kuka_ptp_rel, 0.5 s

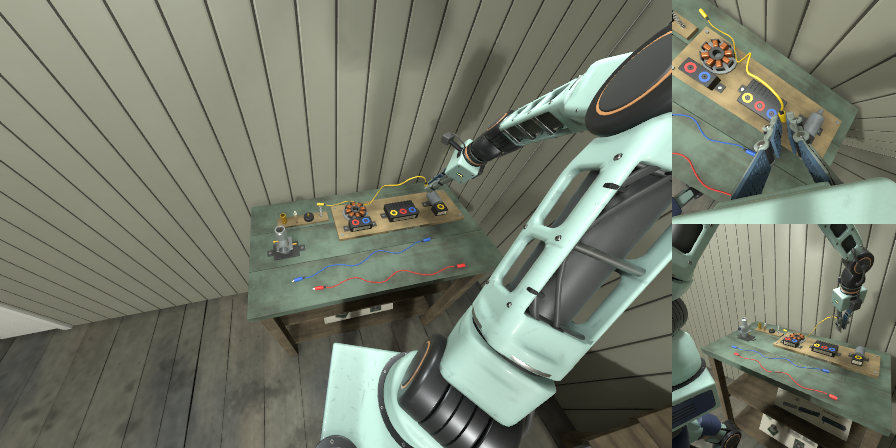R joints 32 32 18 96 19 37 -102, 621 -98 181, 38 25 -89, 89 -37 27, 11. Torso joints 351. Base. Camera -4 145 683, 63 9 -77, 14 -99 0

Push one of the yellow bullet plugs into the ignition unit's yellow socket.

PTP_REL {A1 17.29, A2 9.01, A3 18.98, A4 12.95, A5 23.60, A6 -14.11, A7 -13.31}
GRIP(0.0)
